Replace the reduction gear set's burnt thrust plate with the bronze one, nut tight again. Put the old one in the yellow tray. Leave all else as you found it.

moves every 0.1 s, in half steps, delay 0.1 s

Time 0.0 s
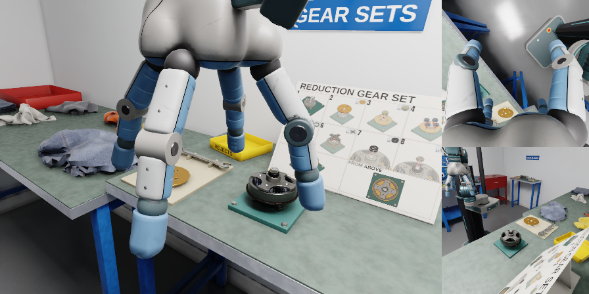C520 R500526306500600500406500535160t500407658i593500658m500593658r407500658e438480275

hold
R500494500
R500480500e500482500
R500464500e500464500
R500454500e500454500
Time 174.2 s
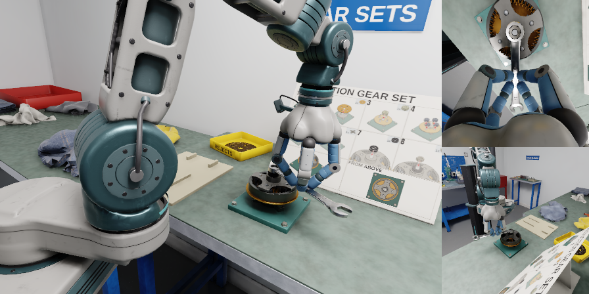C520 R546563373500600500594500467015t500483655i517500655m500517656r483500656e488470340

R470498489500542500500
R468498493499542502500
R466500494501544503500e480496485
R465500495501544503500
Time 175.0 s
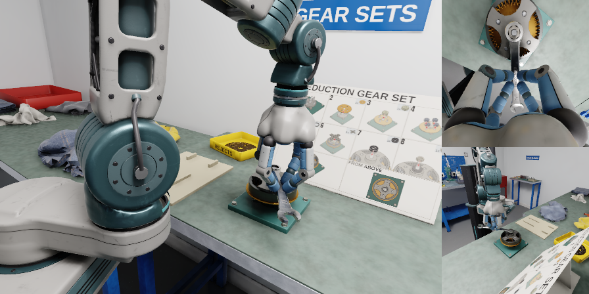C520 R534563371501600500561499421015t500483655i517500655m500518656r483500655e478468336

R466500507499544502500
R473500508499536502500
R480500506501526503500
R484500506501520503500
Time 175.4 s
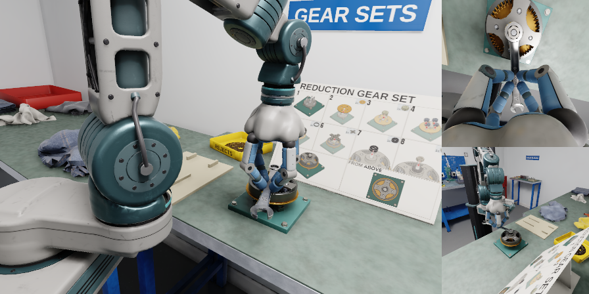C520 R529563372501600499541499409016t500483655i517500655m500518656r484500655e474468336

R484500506501520503500
R484500506501520503500
R484500506501518503500
R487500505501514503500
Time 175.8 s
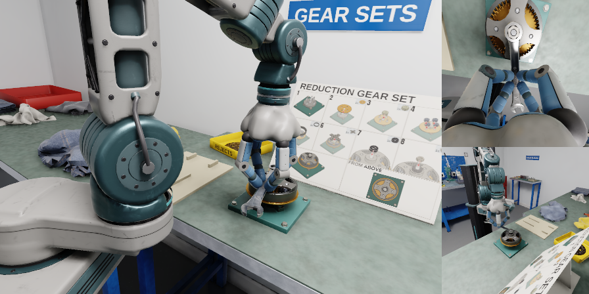C520 R527563373501600500533500405016t500483655i517500655m500518656r484500655e472468336

hold
hold
R491500505499508502500
R487500505499514502500
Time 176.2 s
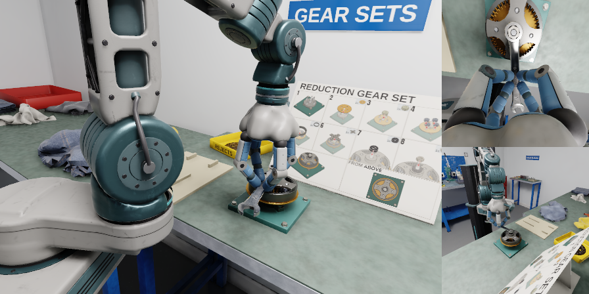C520 R527563373500600500531500405016t500483655i517500655m500518656r484500655e472468336

R483500508502518501500
R483500508502522501500
R483500510501522503500
R483500510501522503500
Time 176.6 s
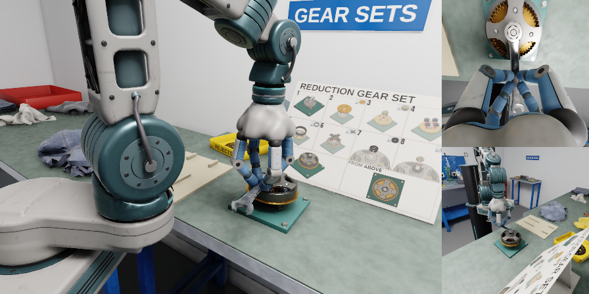C520 R525563374501600500523499403016t500483655i517500655m500518656r484500655e471468336

R484500511501522503500
R484500511501522503500
R484500512501522503500
R484500512502522501500e497502497
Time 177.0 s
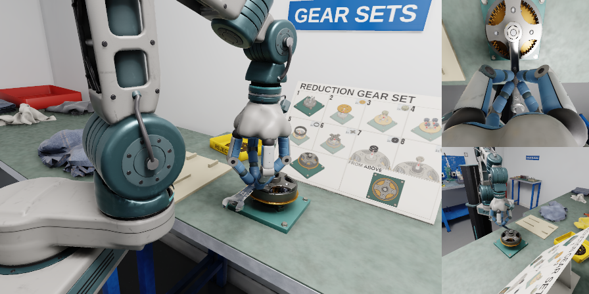C520 R523563375500600499513499401016t500483655i516500655m500518656r484500655e470468336

R484500512502522501500
R484500512501522503500
R485500515501522503500
R485500515502522501500
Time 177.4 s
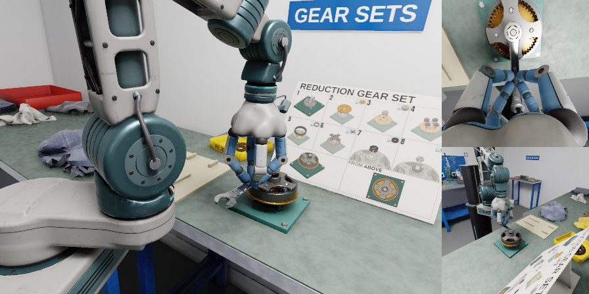C520 R522563376500600499502499400016t500483655i516500655m500518656r484500655e469468336

R485500515502524501500
R485500515501524503500
R484498517501522503500
R497498501500498500500
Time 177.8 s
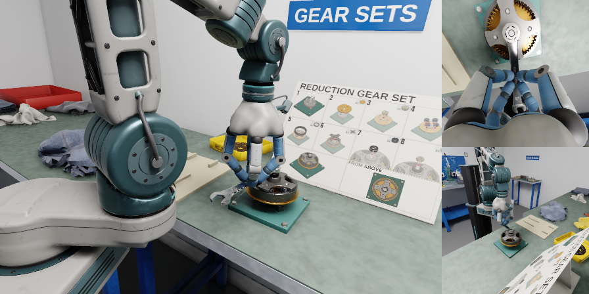C520 R521563377501600499494499400017t500483655i516500655m500519656r485500655e469468336

hold
hold
hold
hold
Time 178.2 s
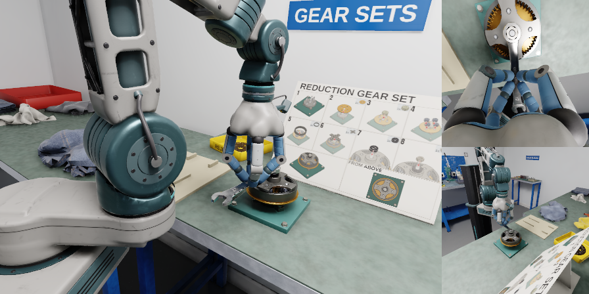C520 R521563377501600499497499400017t500483655i516500655m500519656r485500655e469468337

R500498500500494500500
R504498495502486501500
R508500492502484501500
R507498494500486500500
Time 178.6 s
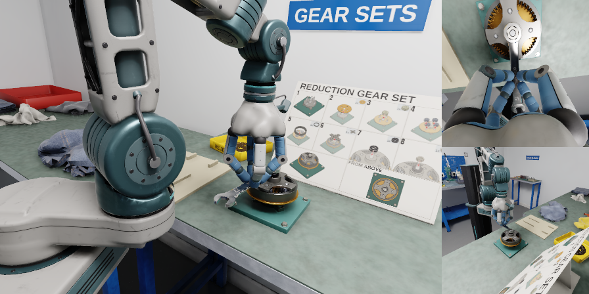C520 R522563376501600499503499400017t500483655i516500655m500519656r485500655e469468336

R503496497501490498500
R501492498503496497500
R498490499505498498500
R498492499503498497500
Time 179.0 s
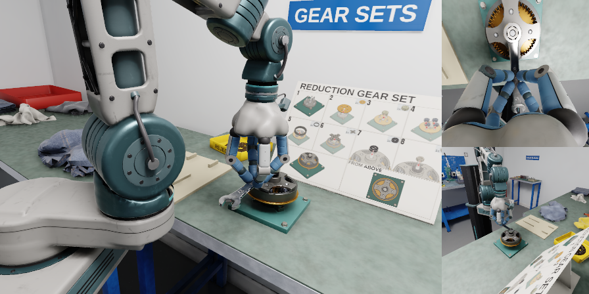C520 R523562375502600501508500400017t500483655i516500655m500519656r485500655e469468335

R500492500503498497500
R500492500503500497500
hold
hold
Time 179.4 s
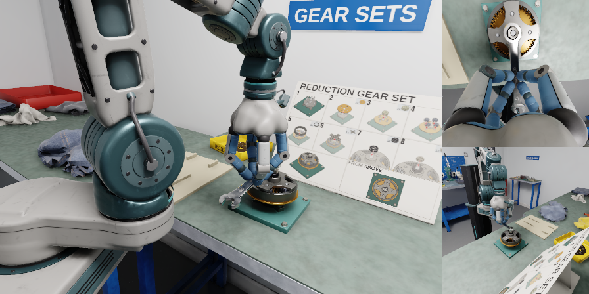C520 R523561375504600503508503400017t500483655i516500655m500519656r485500655e467469333

hold
R498488504497498503500
R495480511493494506500
R487484534495480507500
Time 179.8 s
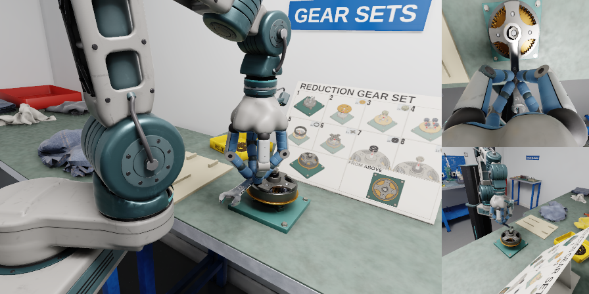C520 R522559376503600502509501400017t500483655i516500655m500519656r485500655e467469333

R476492559498464505500
R466498581499452502500
R459500593500444500500
R458502600500440500500
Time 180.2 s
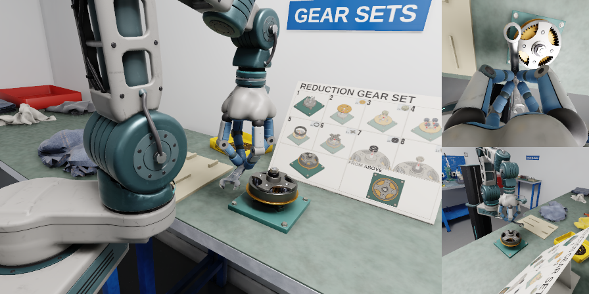C520 R517558389500600500536500407017t500483655i516500655m500519656r485500655e470468338

R458502600500440500500
R456502599500440500500
R457502597500440500500e520502559
R457504597500440500500
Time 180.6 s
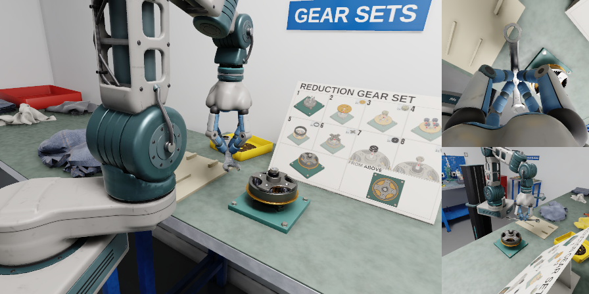C520 R508558410500600499573499432017t500483655i516500655m500519656r485500655e473468350

R459504598502440501500
R458502600502440501500
R456502599500440500500
R457502597500440500500
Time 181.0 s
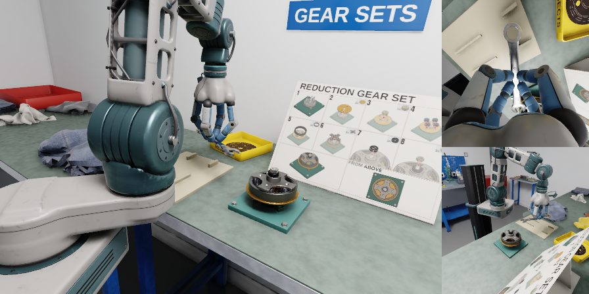C520 R499559431500600499596500470017t500483655i516500655m500519656r485500655e476469365

R460504596502444501500
R467516579502454501500
R475532557502464501500
R486558531503480499500
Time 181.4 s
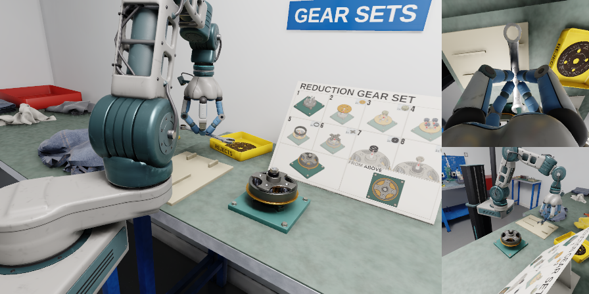C520 R491562449500600499600500508017t500483655i516500655m500519656r485500655e475473382

R494576513501492498500
R499570502
R501550498
R502524496
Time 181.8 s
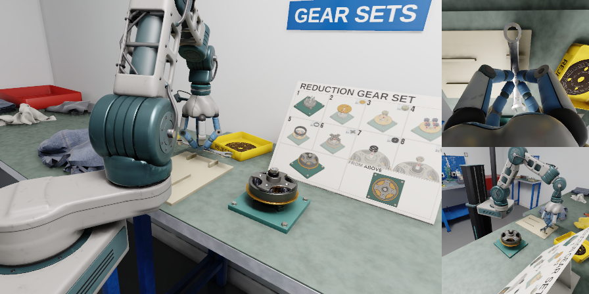C520 R489576452500600499599500515017t500483655i516500655m500519656r485500655e476476390

hold
hold
hold
R500506500502504501500
R499514502500506500500
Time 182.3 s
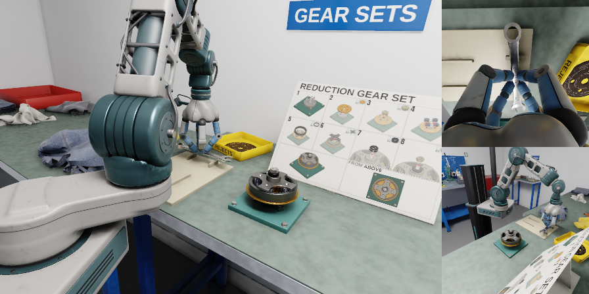C520 R490578452500600500599500515017t500483655i516500655m500519656r485500655e476477391

R498518499500508500500
R497518501500508500500r525500484
R500510500t500509495i483500490m500480489r516500490
R500504500t500496499i501500498m500498497r498500498
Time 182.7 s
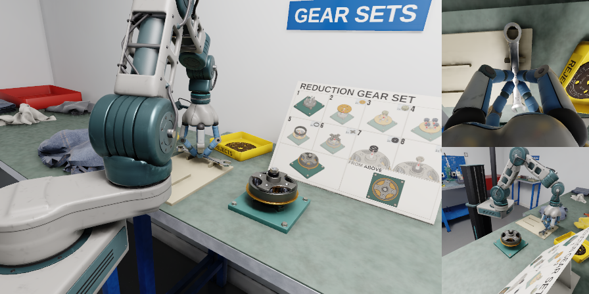C520 R489582452500600500600500509017t500483655i516500655m500519656r485500655e476478393

Rt500486502i514500502m500511501r486500502
Rt500485503i516500503m500513502r483500503
Rt500487503i515500503m500513503r484500503
Rt500496501i507500501m500506501r493500501
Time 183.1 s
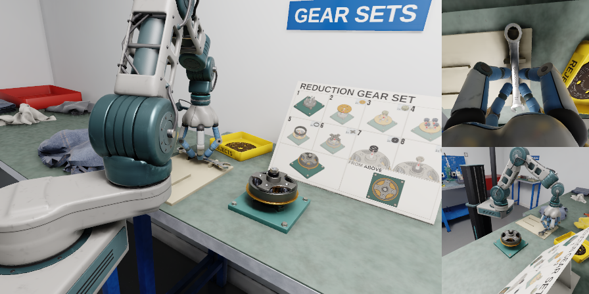C520 R489582452500600500600500509034t500472657i525500656m500526656r475500656e476478393

Ri502500500
Rr501500500
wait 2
R500480500
R500460500e501494478
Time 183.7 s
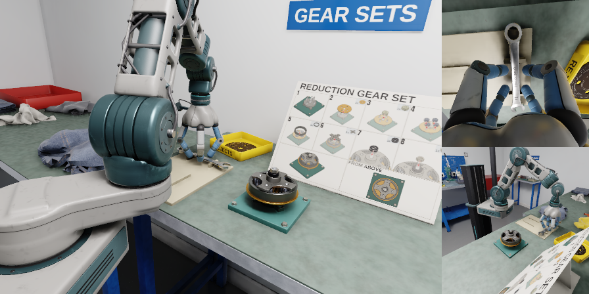C520 R489582452500600500600500509044t500468658i532500657m500532657r468500657e476478393

R498434495
R496418485t500494500i506500500m500506500r494500500
R486416461t500482500i518500500m500518500r482500500
R478428436t500473500i529500500m500529500r471500500
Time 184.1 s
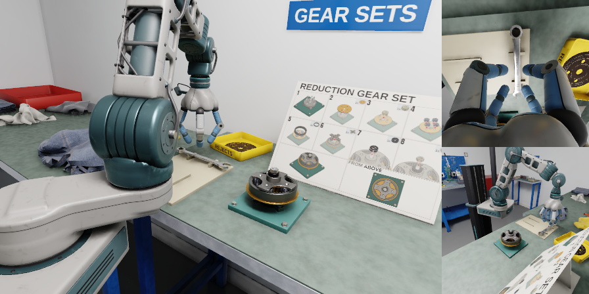C520 R489567450500600500600500509050t500465658i535500658m500534657r466500657e475475386

R475440417t500469500i532500500m500532500r467500500
R472448409
R471452408
R473456414
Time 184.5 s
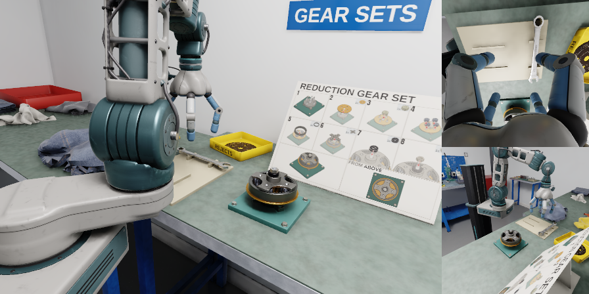C520 R483555432501600501600499509115t500433658i567500658m500566658r433500658e472469366

R480466432
R485476454
R493488477m500501500
hold
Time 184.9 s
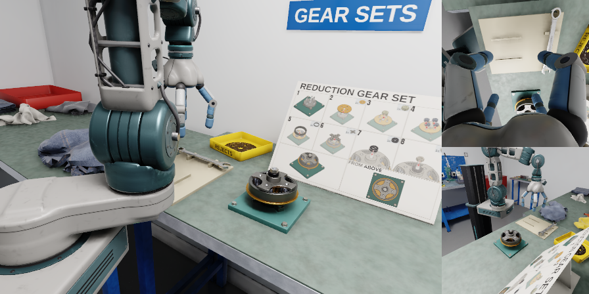C520 R479548420500600501600499509119t500431658i569500658m500569657r430500658e470468350

hold
hold
hold
hold
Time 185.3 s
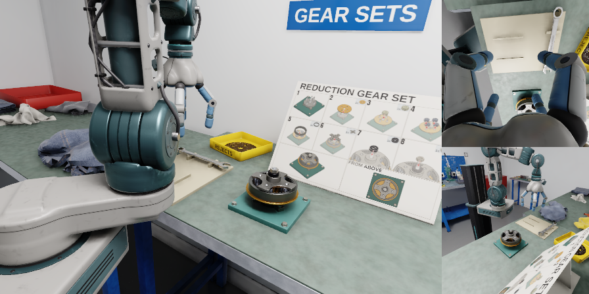C520 R479548419500600500600500509119t500431658i569500658m500569657r430500658e470468349

hold
hold
hold
hold
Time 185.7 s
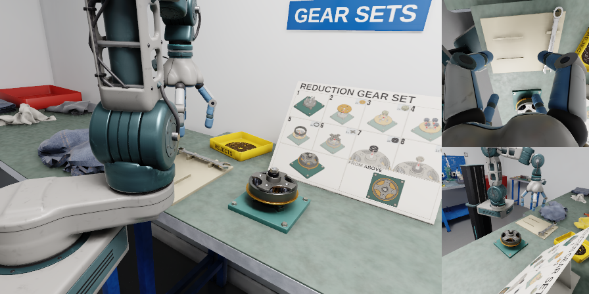C520 R479548419500600500600500509119t500431658i569500658m500569657r430500658e470468349

hold
hold
hold
hold
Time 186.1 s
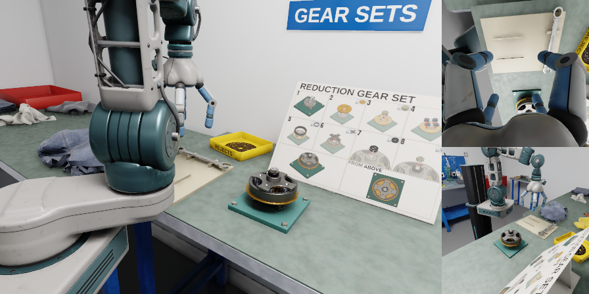C520 R479548419500600500600500509119t500431658i569500658m500569657r430500658e470468349

done
